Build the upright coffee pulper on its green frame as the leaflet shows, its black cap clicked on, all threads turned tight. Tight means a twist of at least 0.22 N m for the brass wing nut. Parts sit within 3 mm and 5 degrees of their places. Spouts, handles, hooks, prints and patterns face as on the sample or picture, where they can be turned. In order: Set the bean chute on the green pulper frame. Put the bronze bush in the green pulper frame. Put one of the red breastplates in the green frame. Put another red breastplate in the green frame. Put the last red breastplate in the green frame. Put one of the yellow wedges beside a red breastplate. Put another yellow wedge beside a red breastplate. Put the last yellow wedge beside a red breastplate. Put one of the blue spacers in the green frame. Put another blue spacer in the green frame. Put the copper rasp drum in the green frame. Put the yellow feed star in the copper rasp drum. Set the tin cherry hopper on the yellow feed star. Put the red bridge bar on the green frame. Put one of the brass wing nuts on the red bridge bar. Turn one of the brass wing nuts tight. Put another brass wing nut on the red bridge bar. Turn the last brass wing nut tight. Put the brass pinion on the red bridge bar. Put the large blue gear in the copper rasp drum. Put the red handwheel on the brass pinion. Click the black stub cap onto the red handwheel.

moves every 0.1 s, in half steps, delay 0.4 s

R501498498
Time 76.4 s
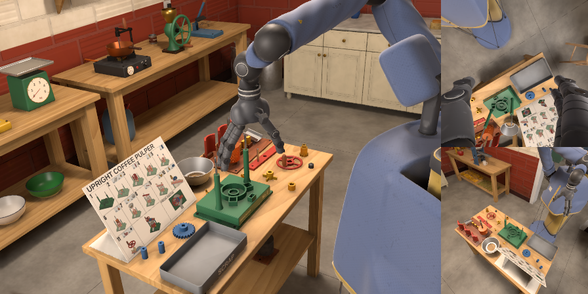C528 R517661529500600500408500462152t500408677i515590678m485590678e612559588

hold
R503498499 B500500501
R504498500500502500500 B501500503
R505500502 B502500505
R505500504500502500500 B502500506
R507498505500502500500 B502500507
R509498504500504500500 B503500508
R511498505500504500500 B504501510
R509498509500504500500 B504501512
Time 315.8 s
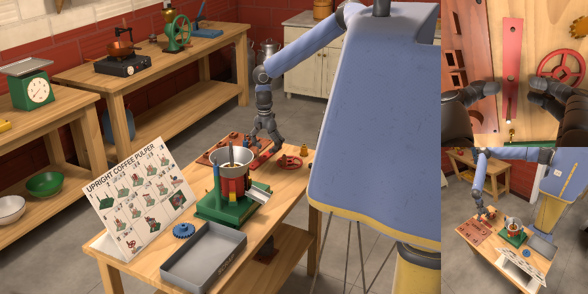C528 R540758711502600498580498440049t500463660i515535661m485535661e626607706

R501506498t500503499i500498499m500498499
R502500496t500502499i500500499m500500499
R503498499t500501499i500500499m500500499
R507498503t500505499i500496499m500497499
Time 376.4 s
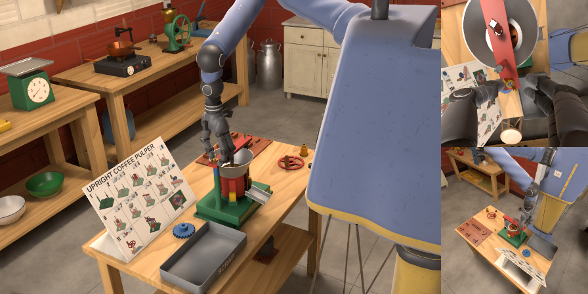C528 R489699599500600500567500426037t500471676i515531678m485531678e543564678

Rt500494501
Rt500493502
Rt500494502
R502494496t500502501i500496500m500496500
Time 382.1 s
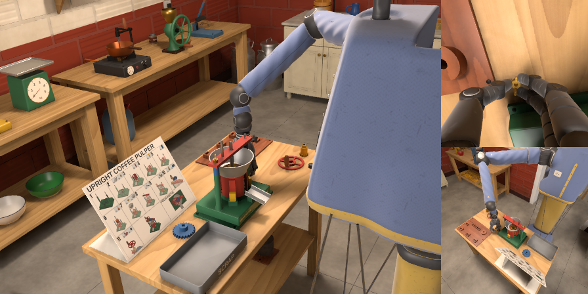C528 R513764673498600503566503425008t500484676i515514678m485514677e594612704

R502482496
R502490496500500500500
hold
hold
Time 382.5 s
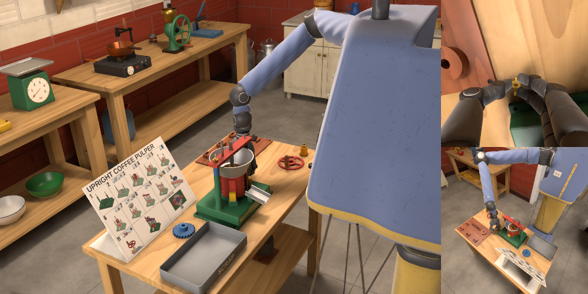C528 R512763673498600503566504425007t500484676i515514678m485514677e595612704

R499482497
R500464496
R500440496
R502420496e524462506
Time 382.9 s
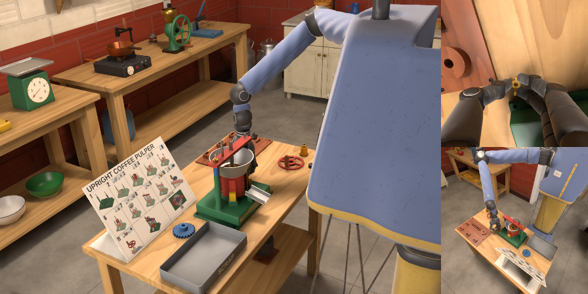C528 R512761673498600503566504425007t500484676i515514678m485514677e595610704

R502400496e525450507
R500386496500502500500e529448504
R500384496499512497500e527452503
R501382494499524497500e522454501
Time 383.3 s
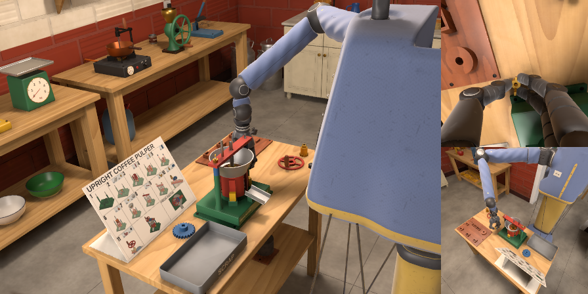C528 R512753673497600503566504425007t500484676i515514678m485514677e597607705

R499380488500534496500e515450500
R500382485500538496500e510450498
R501382483500540496500e506452496
R502384477502542496500e498456495
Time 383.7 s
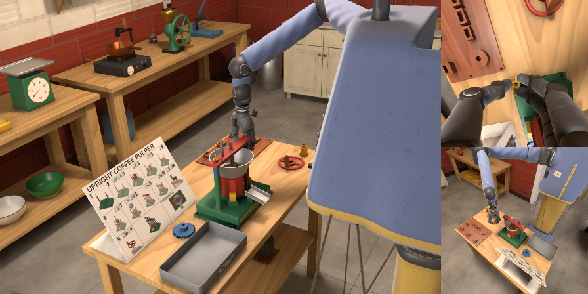C528 R513730673497600503561504421007t500484676i515514678m485514677e604596706

R502386466502544496500e494452493
R506396452502544495500e484448491
R507422429502540496500e468432484
R508454407502538496500e447418477
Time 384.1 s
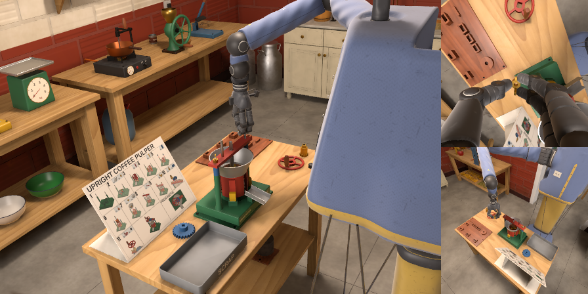C528 R513706670499600503538503408007t500484676i515514678m485514677e607586705

R509488406502532496500e443446481
R509514421500524496500e450486489
R508530453499516497500e470512498
R504532480
